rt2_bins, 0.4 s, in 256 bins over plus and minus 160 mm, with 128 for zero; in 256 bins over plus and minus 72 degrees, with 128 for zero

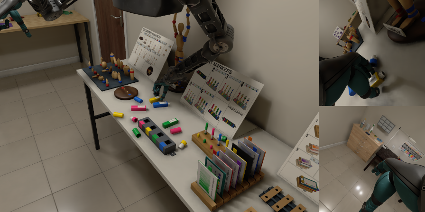R 511 -141 1302, 0 0 -100, 100 0 0, 96, tips 15 -12 123, 23 106 124, 6 106 125, -10 40 66. L -150 -53 825, 27 -5 -96, 19 98 0, 35, tips 15 -21 124, 23 -71 126, 6 -71 125, -10 -41 66. Base. Camera 727 874 1585, -58 -61 -54, -73 68 1

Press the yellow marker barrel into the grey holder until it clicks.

0 128 128 128 128 128 128 0 128 128 128 128 128 128 128 128 128 128 128 128 128 126 123 127 128 128 199 128 124 128 128 133 128 128 133 128 128 128 128 128 128 128
